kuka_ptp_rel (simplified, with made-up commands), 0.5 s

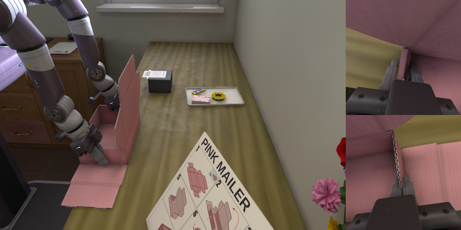R joints -4 40 50 83 4 -18 -1, 480 -164 800, 42 1 -91, 2 -100 0, 6. L joints -19 60 13 97 41 -17 -23, 518 71 814, 43 5 -90, -1 -100 -5, 28. Torso joints 757. Base. Camera 747 -734 1383, -5 82 -57, 100 6 -1

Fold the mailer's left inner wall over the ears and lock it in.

R: PTP_REL {A1 0.09, A2 -0.05, A3 0.04, A4 0.00, A5 -0.23, A6 0.00, A7 0.15}
R: GRIP(0.1)
L: PTP_REL {A1 -0.03, A2 0.23, A3 -0.51, A4 0.12, A5 1.27, A6 0.19, A7 -1.40}
L: GRIP(9.5)
